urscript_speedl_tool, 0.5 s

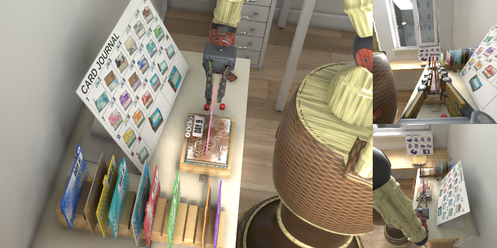R 120 973 912, -13 0 -99, -99 1 13, 13. Camera 1876, 3 77 64, 100 -5 0

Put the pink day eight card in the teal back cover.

speedl(in_tool([0.000, 0.001, 0.000, 0.00, 0.00, 0.00]), a=5)
rq_move(255)
